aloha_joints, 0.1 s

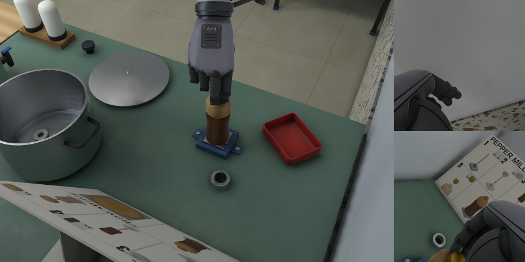R joints -5 -8 85 -45 -80 91, 372 -320 155, -1 0 -100, 10 -99 0, 14, tips 15 31 124, 22 61 126, 5 59 125, -11 40 60, -27 37 54. L joints 35 -17 46 157 46 -164, 637 -18 204, 0 0 -100, -100 0 0, 96, tips 15 12 123, 26 -105 124, 5 -106 125, -16 -106 122, -40 -102 103. Torso joints 693. Base. Camera 411 -810 644, -11 62 -78, 99 15 -2
[0.604, -0.290, 0.803, 2.733, 0.804, -2.862, 1.00, 0.015, 0.012, 0.123, 0.026, -0.105, 0.124, 0.005, -0.106, 0.125, -0.016, -0.106, 0.122, -0.040, -0.102, 0.103, -0.083, -0.135, 1.490, -0.788, -1.394, 1.591, 0.14, 0.015, 0.031, 0.124, 0.022, 0.061, 0.126, 0.005, 0.059, 0.125, -0.011, 0.040, 0.060, -0.027, 0.037, 0.054, 0.693, 0.000, 0.000, 0.000]

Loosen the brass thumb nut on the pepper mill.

[0.603, -0.290, 0.804, 2.732, 0.803, -2.861, 1.00, 0.015, 0.012, 0.123, 0.026, -0.105, 0.124, 0.005, -0.106, 0.125, -0.016, -0.106, 0.122, -0.040, -0.102, 0.103, -0.211, -0.093, 1.625, -0.688, -1.110, 1.188, 0.00, 0.016, 0.046, 0.120, 0.021, 0.053, 0.123, 0.005, 0.052, 0.122, -0.011, 0.041, 0.058, -0.027, 0.039, 0.052, 0.693, 0.000, 0.000, 0.000]
